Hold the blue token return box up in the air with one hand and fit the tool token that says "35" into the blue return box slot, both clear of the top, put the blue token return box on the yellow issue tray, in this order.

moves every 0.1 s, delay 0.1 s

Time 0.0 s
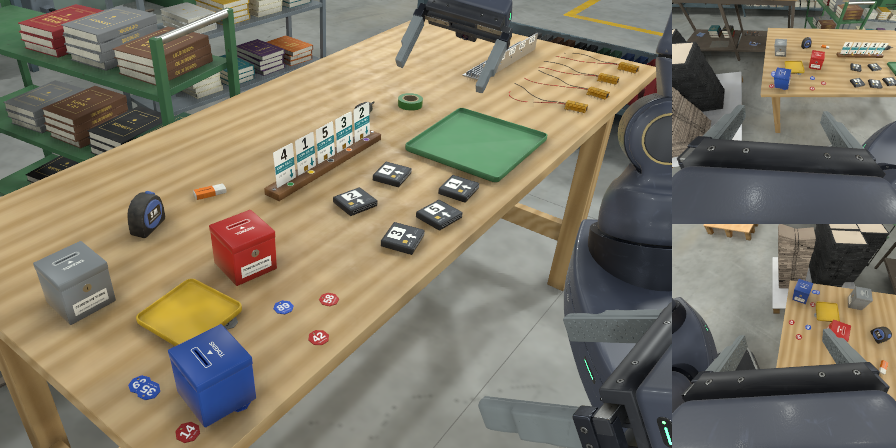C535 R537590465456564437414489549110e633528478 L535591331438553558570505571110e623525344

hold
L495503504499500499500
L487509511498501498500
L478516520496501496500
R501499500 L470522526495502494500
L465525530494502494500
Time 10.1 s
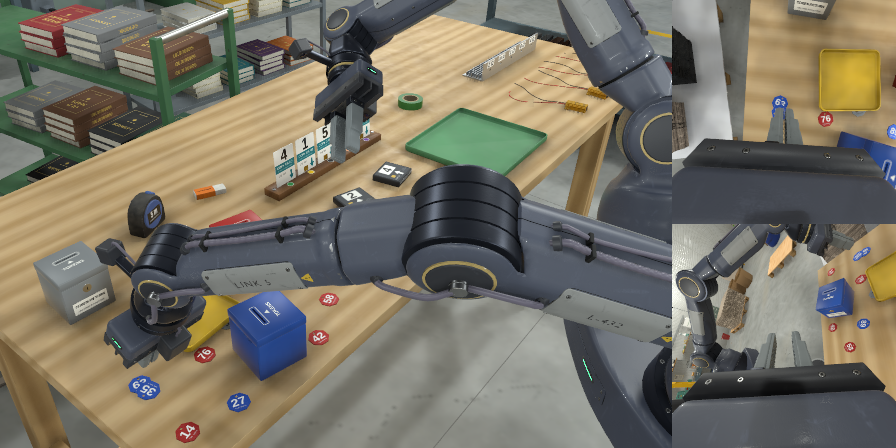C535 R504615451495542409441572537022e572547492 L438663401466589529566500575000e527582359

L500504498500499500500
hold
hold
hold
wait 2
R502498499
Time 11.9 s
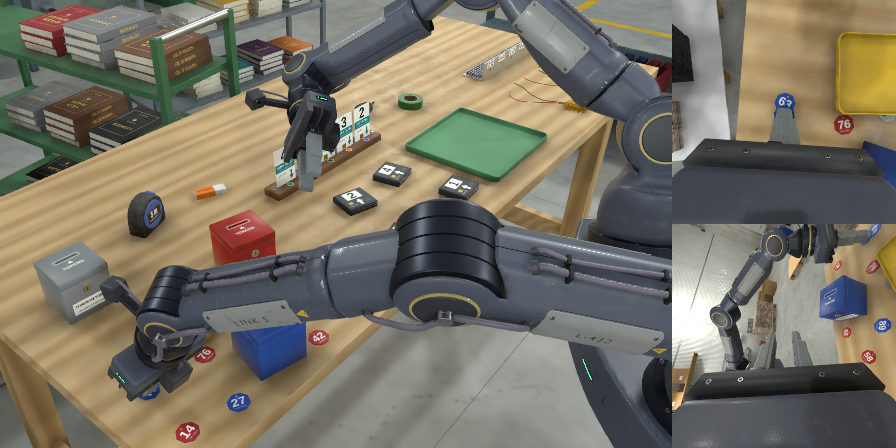C535 R491623447503524403466592522022e555565493 L437675400465589529565500576000e525589359

R495504497497501496500 L515503488
R499501498 L514502489
L509501492
hold
hold
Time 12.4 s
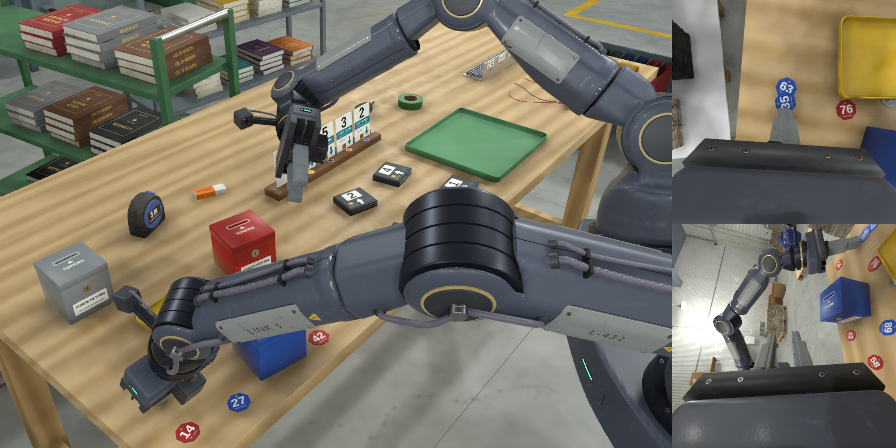C535 R488625445503518402474595517022e551571492 L441675396465589530565500576000e526584355

L502500499500500500500
hold
hold
L500493500
L497487503
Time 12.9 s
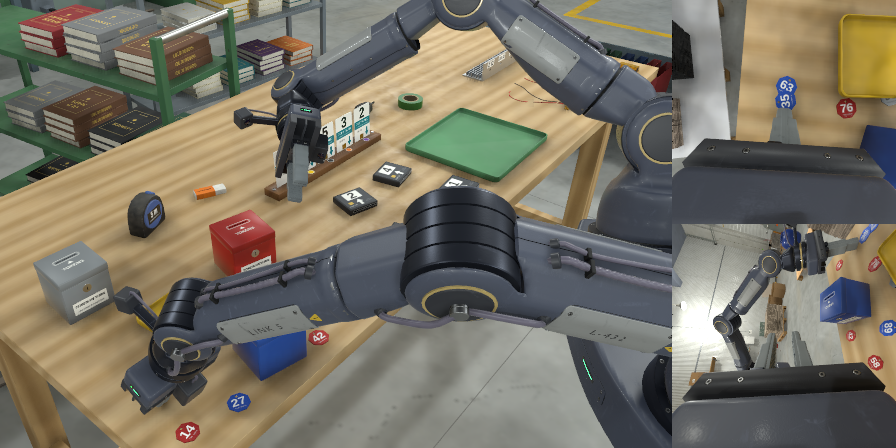C535 R488625445503519402473595517022e551571492 L441675395465589530565500576000e526584355

L490487509
L487495513
L489502511
L494506506
L498508502
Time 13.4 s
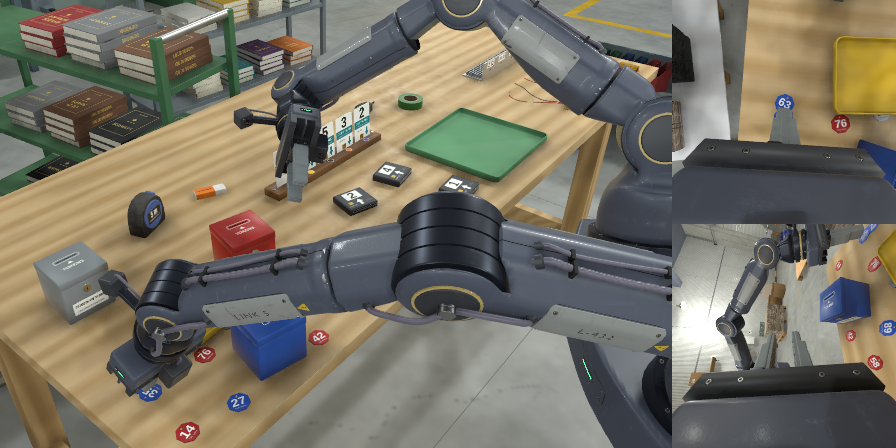C535 R488625446503519402473595517022e551571492 L436673400465589529565500576000e525588359

L500507500
L501504500
hold
hold
hold
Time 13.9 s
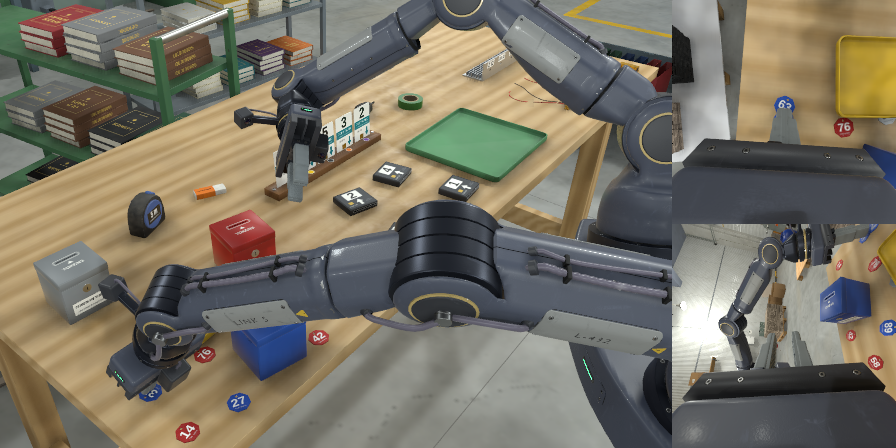C535 R488625445503519402473595517022e551571492 L436675400465589529565500576000e525590360

L505502497
L508502495e500497491
L510503493e501495491
L509502492e501496492
L507502494
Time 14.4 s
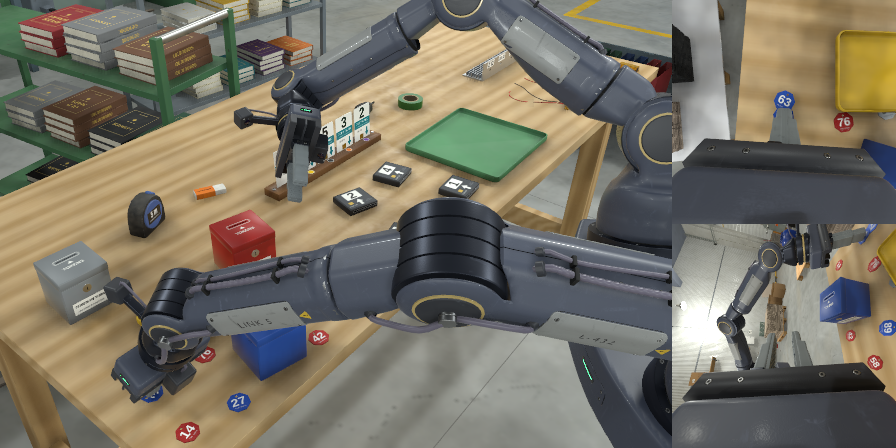C535 R488625446503519402473595517022e551571492 L438675399465589530565500576000e525588358

hold
hold
hold
L502495499499499499500
L501489499499497498540
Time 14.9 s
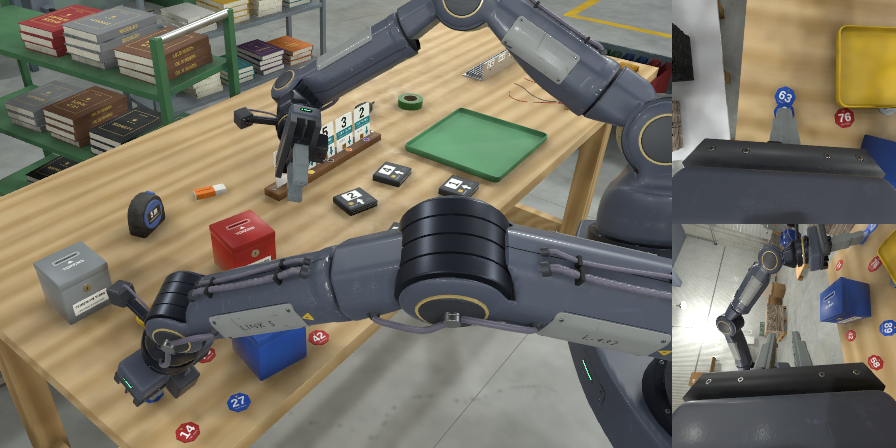C535 R488625445503519402473595517022e551571492 L439675398465589530565500576000e525587356

L499488500498494497540
L498493500497491496540
L499497502497489495540
L499498501497489495533
L499498501497491496500
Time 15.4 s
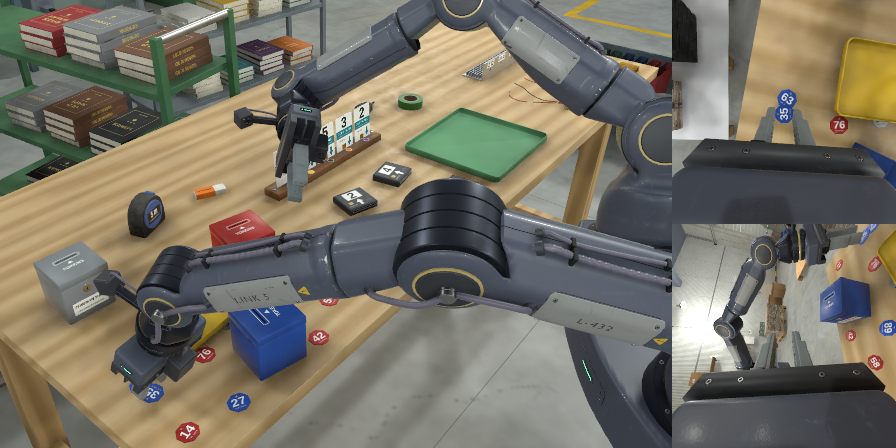C535 R488625445503519402473595517022e551571492 L438671398468592521553499585032e526586362

L499499500498493497500
L500499500
R501499499
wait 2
L501504500500499501497
L500510500499498501500
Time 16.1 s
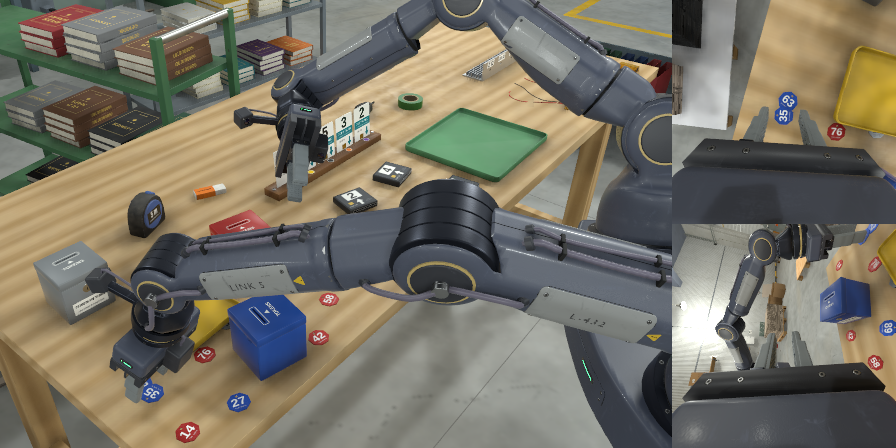C535 R488625445503519402473595517022e551571492 L437671399470594516546500589043e526589367

L500512500
L500509500
L501505500
hold
hold
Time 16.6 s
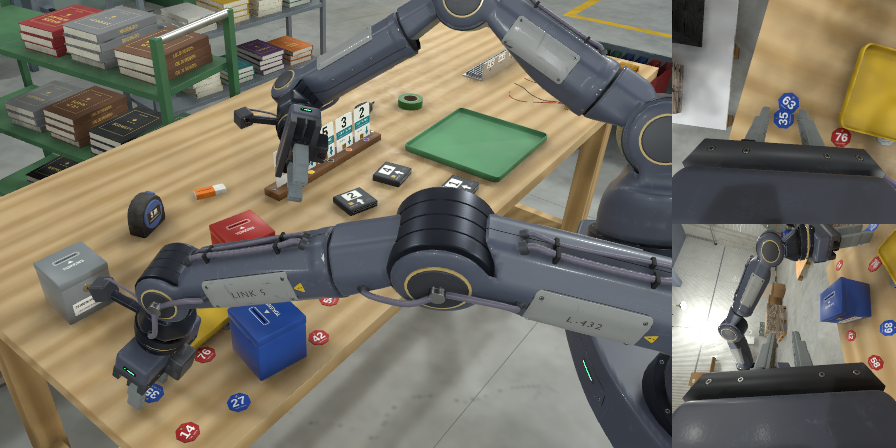C535 R488625445503519402473595517022e551571492 L437675399469594515545501589040e525592368

L501502499500500500487
hold
hold
L501502498
hold
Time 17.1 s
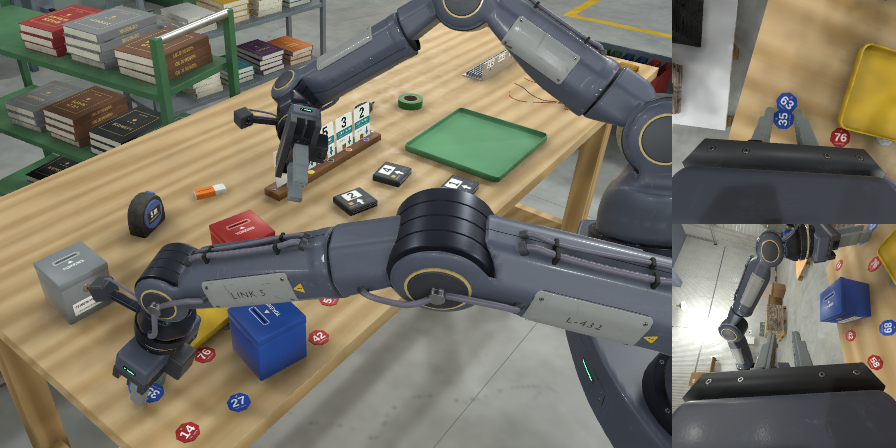C535 R488625446503518402473595517022e551571492 L437675399469594515545501589029e525592368

hold
L506499497
L512496495
L520496494
L525496493e508469497
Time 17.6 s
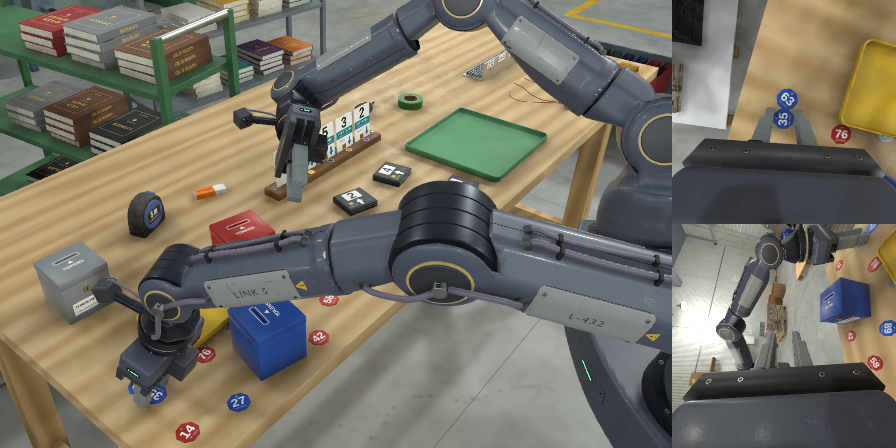C535 R488625445503518402473595517022e551571492 L439675398469594515545501589029e526589367

L529498492e510469501
L528499492e509474503
L523502493e507483504
L517503495e505490505
L511502498500500499500e503496505
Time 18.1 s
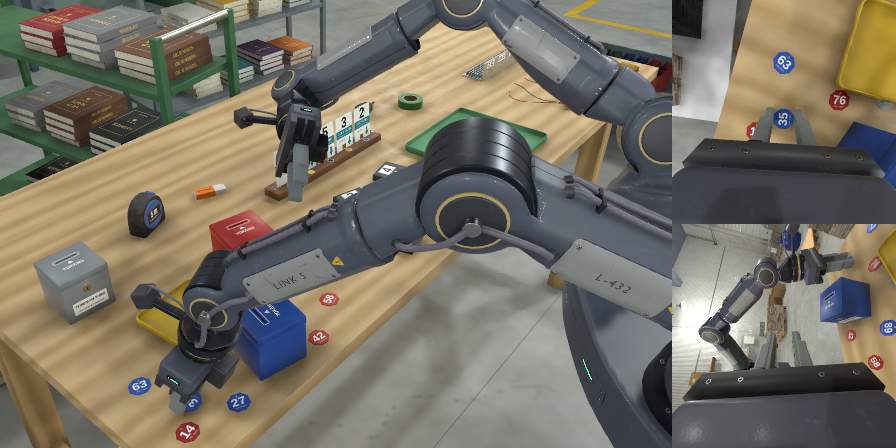C535 R488625445503518402473595517022e551571492 L451675394468594515545501589029e531574367

hold
hold
hold
L501500499500500500512
hold
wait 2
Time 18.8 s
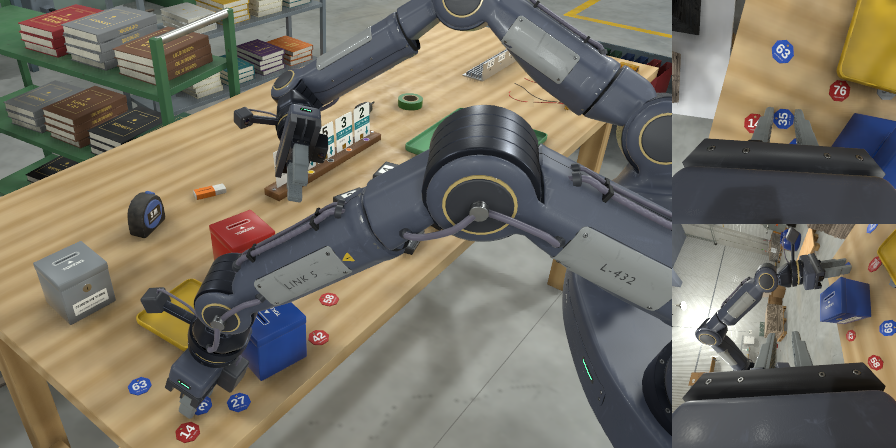C535 R488625445503519402473595517022e551571492 L454675394469594515545501589029e532572368

hold
L501500501
R500500498500500499500 L501496501500501500500
R498500496499500498500 L501488500500502500500e502496504
R497501493498500497500 L500485499498506499500e502496504
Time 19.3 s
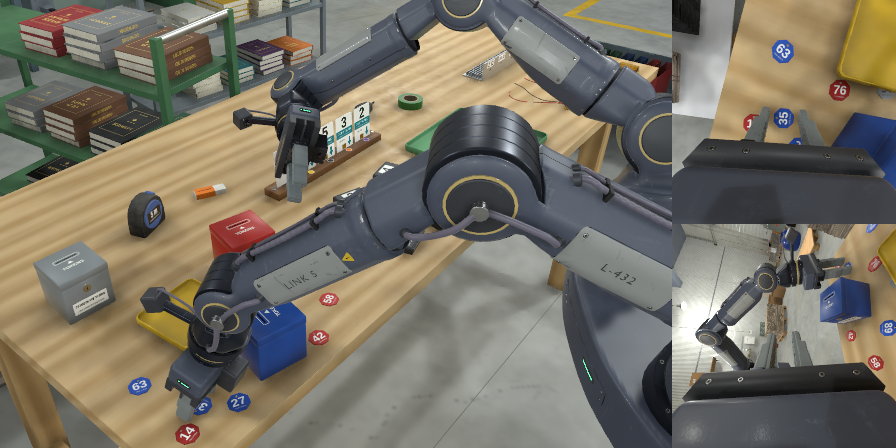C535 R488625445503518402474595517022e551571492 L454675394470594515545501589041e532572368

R496502490498500497500 L501489499496511497500e498503500
R494504488498500496500 L502496497495514495500e496508497
R492505486497500495500 L503498497495516495500
R492505485496500494500 L503497499495516495500
R492505483496500494500 L503496498494516495500
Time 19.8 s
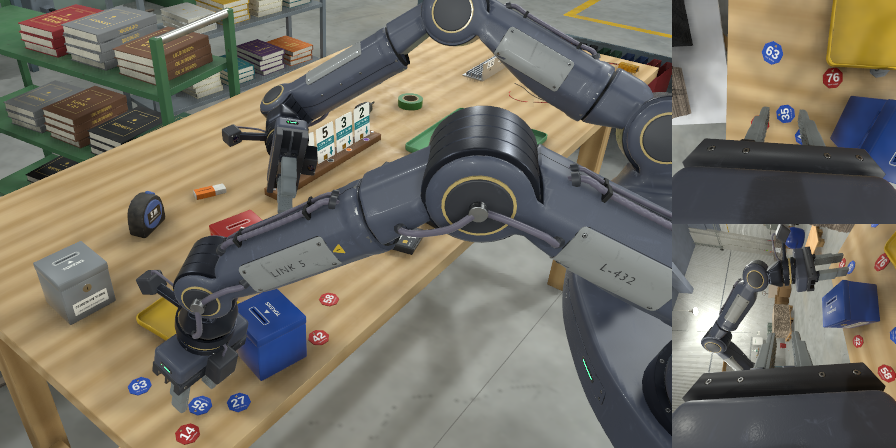C535 R484627440504513401481598512022e548576490 L454671393479597514564503576041e532572368

R491505482496500493500 L503497497494516495500
R491506482496500493500 L504497497494517495500
R491505484496500494500 L503497498495516495500
R492505485496500494500 L503497498495516495500
R493504487497500495500 L503497498494516495500
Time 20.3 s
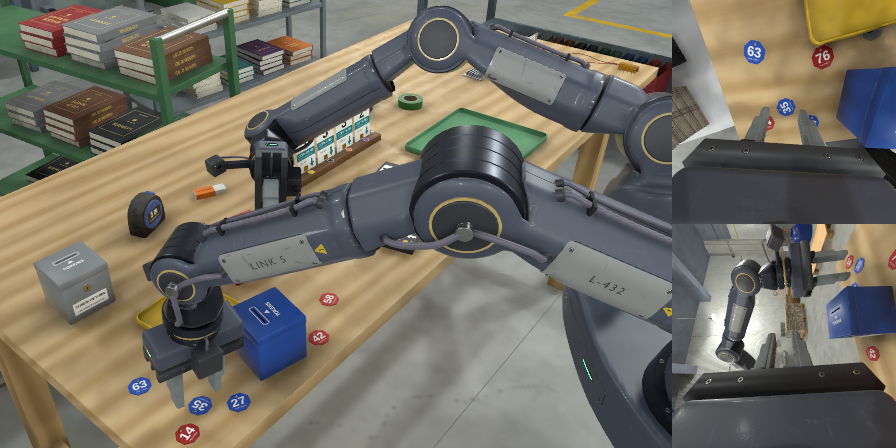C535 R478630431506505400493600505022e542585486 L455669392491599507584504554041e530577368

R494503489497500496500 L503496498494515495500
R496502491498500497500 L503497498495513496500
R497502493498500497500 L502498498497510497500
R498500496 L502498498498506498500
R500500498
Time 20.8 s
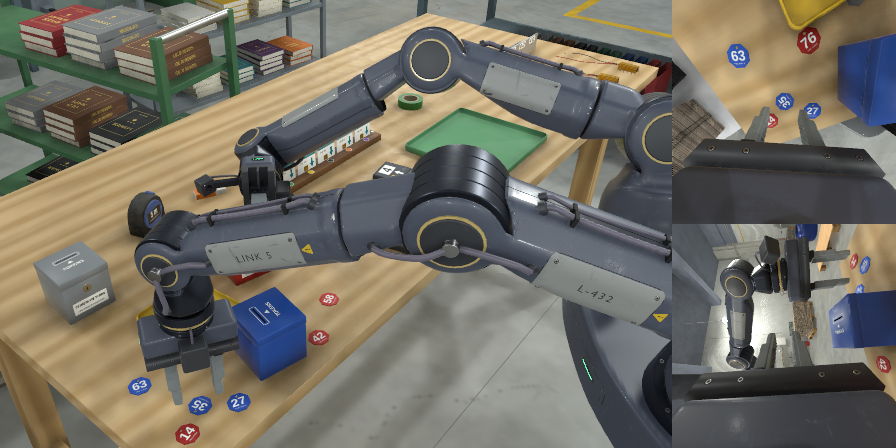C535 R475632427507500400500600500022e539591483 L456668391499600500595501533041e528583370

hold
hold
L501509500500501500496
L502517500501502500500
L502518499
L501512499
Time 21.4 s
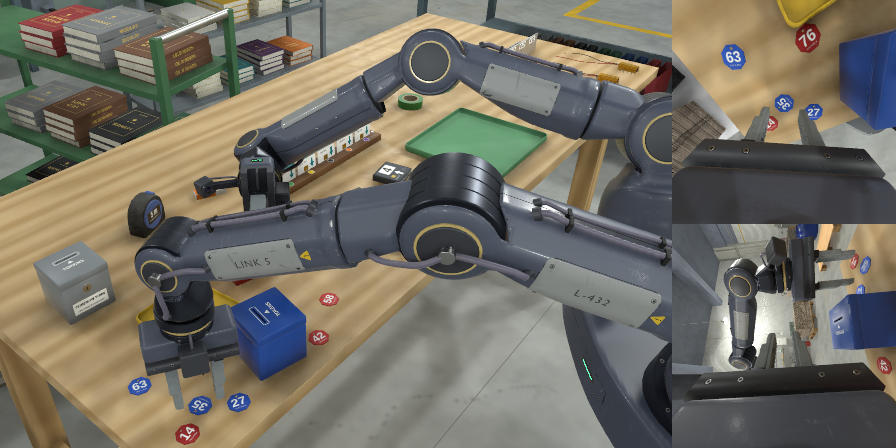C535 R475632426506500400500600500022e539592483 L456672391500600500595500531041e527585371

L501510499500500500500
L501508499
L501504499
L502503500
hold
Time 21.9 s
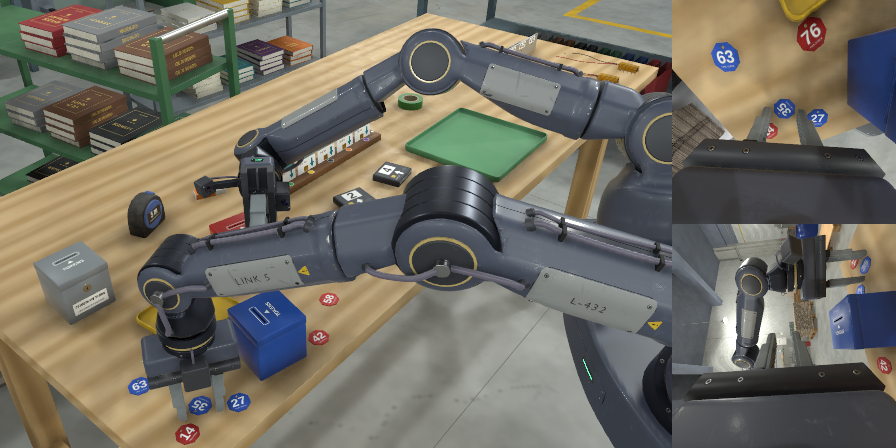C535 R475632426506500400500600500022e539592483 L456676391500600500595500530037e527588371

L502503500500500500490
hold
hold
hold
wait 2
R501499496 L502492499
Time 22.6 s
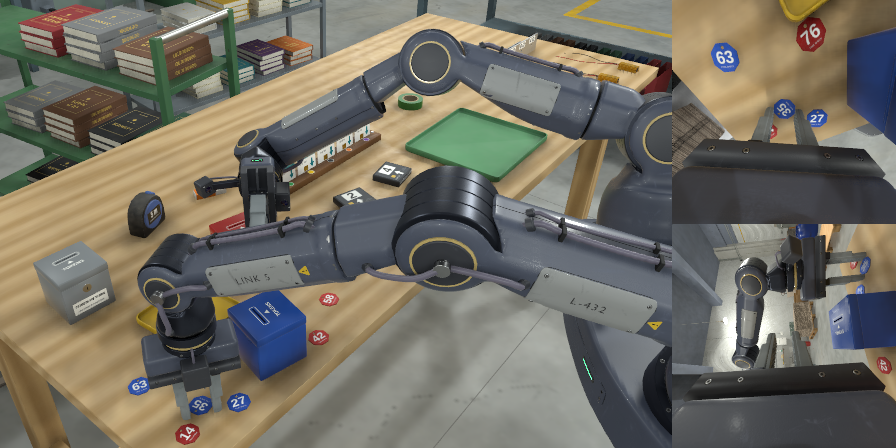C535 R475632426506500400500600500022e539592483 L456676391500600500595500530029e527589371

R502499492 L502480500
R503499488 L505467502
R503499486500501500500 L509461503
R503499483 L516457506
R503499481 L522455509
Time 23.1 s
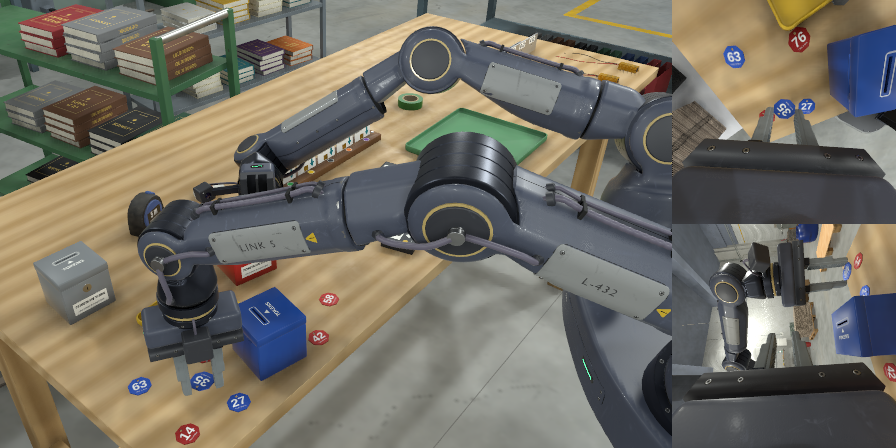C535 R475632421506500400500600500022e539591481 L459663392500600500595500530029e529580370

R503499481 L526455511
R503499482 L527456511
R503499484 L527459511
R502499487 L526462511
R502500490 L521469509
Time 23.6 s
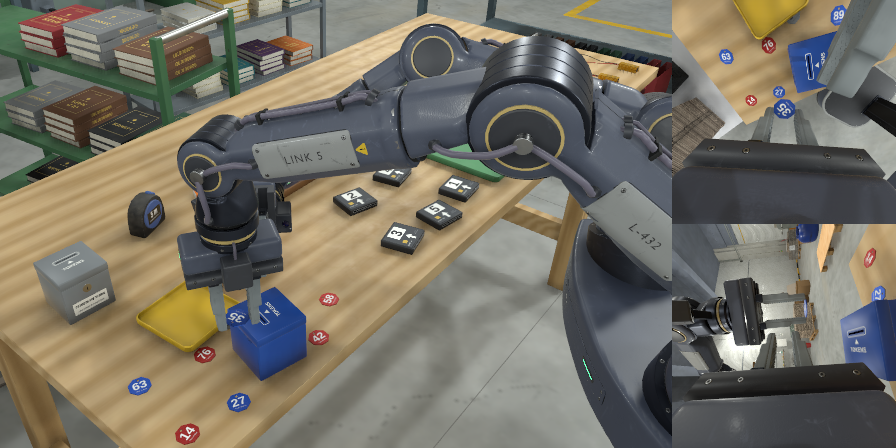C535 R476632412506500400500600500022e538589478 L472641398500600500595500530029e541558370

R502499493 L515477506
R501499496 L508489502
L504496501
hold
L501499500
hold
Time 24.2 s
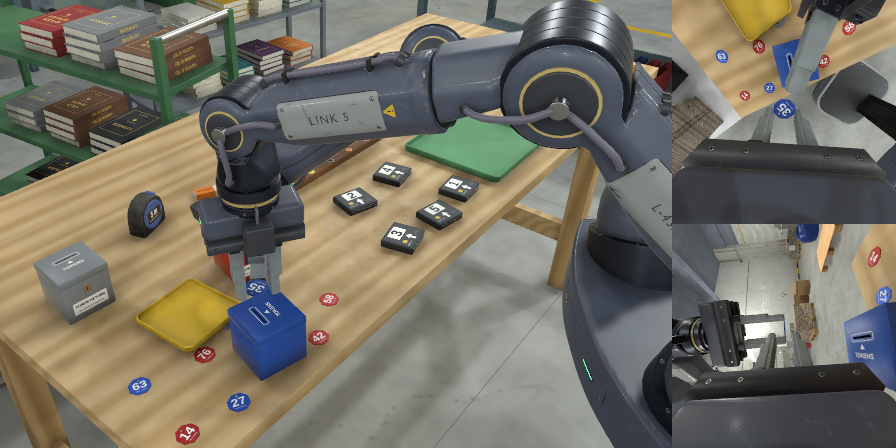C535 R476632410506500400500600500022e538589477 L477633400500600500595500530029e547551370

hold
R502500493
R502500486
R502500484
R502500486
R502500488
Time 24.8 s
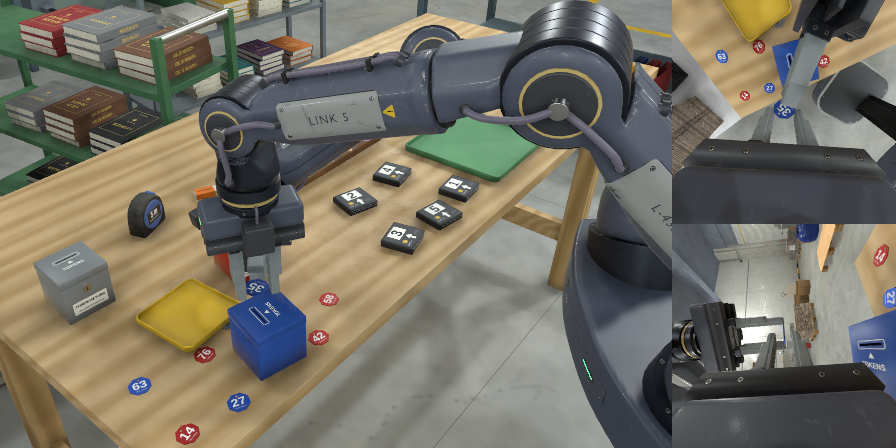C535 R476632405506500400500600500022e537588475 L477633400500600500595500530029e546551370

R502499489
R502499494
hold
hold
R501499500500500500478
hold
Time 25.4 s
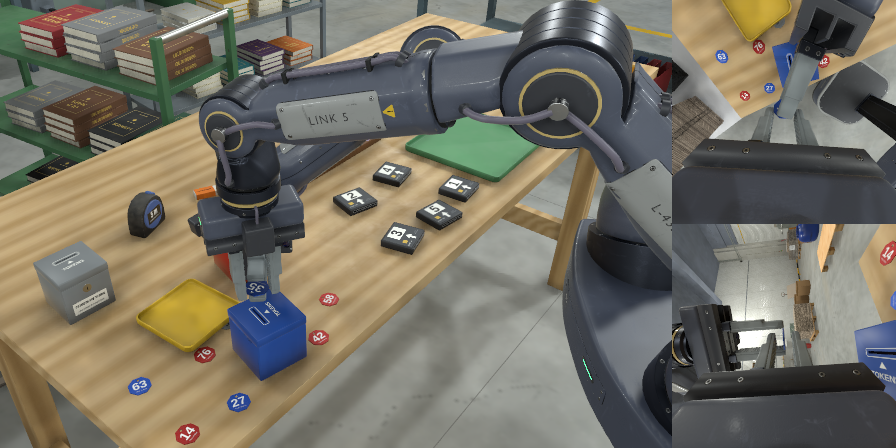C535 R477632402506500400500600500022e537588473 L477633400500600500595500530029e546551370

hold
hold
hold
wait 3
L501499500500500500515
hold
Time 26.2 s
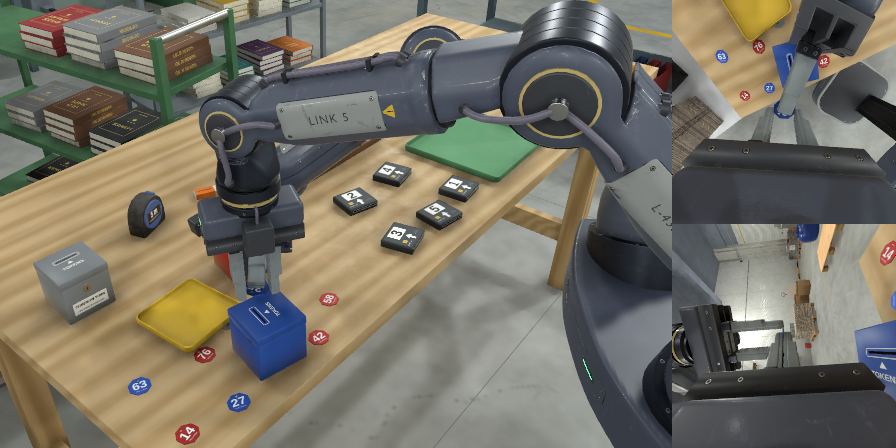C535 R476632402506500400500600500000e537588473 L477633400500600500595500530029e546551370

hold
hold
hold
hold
R501499506501500501500 L503498493500500500540
R500499517 L507495483501500501540
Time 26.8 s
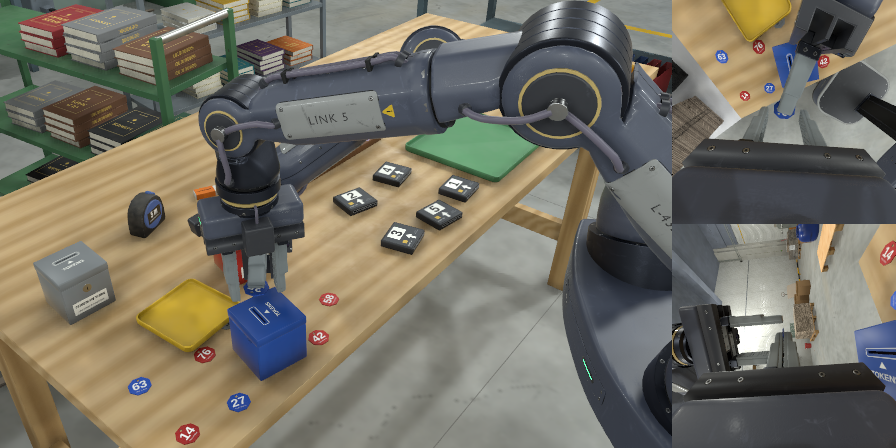C535 R476632402506500400500600500000e537588473 L477633400500600500595500530044e546551370

R501499523502498504500 L509496480505499503540
R503498522504495509500 L510502487511497506537e512484469
R504497516507493513500 L508507496516496508500e511487468
R505497509507492515500 L506509502517496509500e510490471
R506497505507492516500 L505510507517496509500
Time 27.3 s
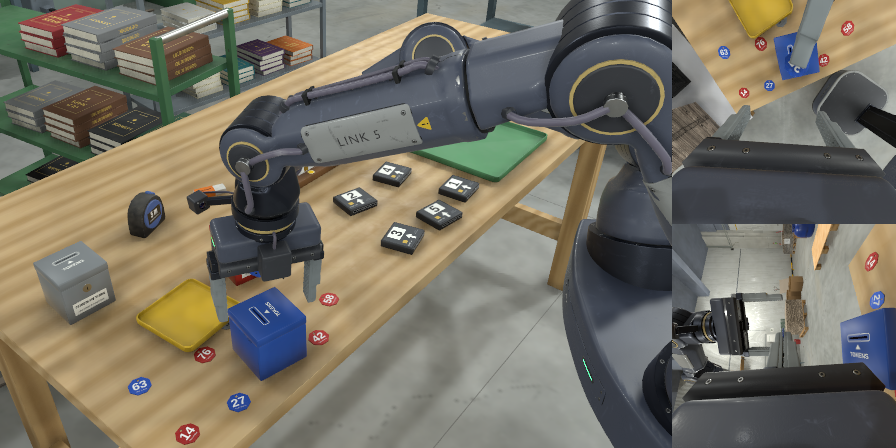C535 R477632411511507401489599506000e538587476 L480633394493599514594502534103e552544358

R506498504507492515500 L505510508517496509500
R506497505508492515500 L505510508517496509500
R505498505508492515500 L504509507517496509500
R505497505507492515500 L504509507517496509500
R505498504507492515500 L504510507517496509500
